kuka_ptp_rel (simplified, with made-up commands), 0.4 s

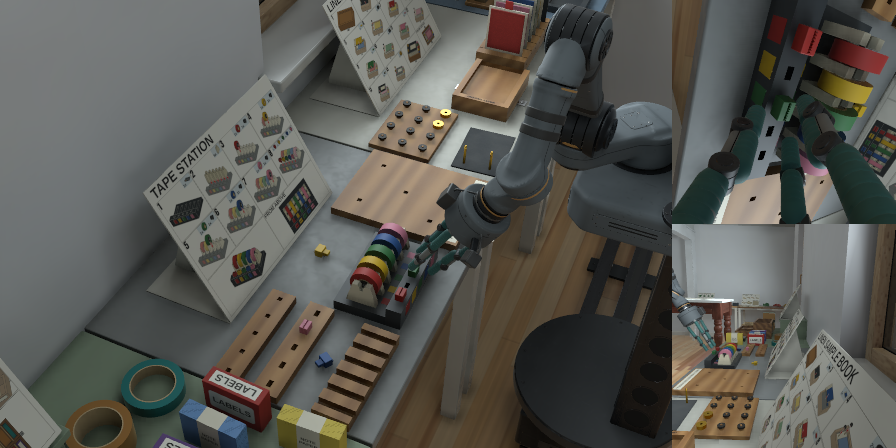R joints -47 -36 22 127 -67 46 145, 357 406 86, 53 2 -85, 39 88 26, 34. Torso joints 669. Base. Camera -18 1525 1232, 33 -67 -67, -90 -44 -1

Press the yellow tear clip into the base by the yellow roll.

PTP_REL {A1 -0.10, A2 -0.01, A3 0.11, A4 -0.14, A5 0.03, A6 0.13, A7 -0.04}
SET_base({forward -1.1, left 49.8, turn_left 0.00})
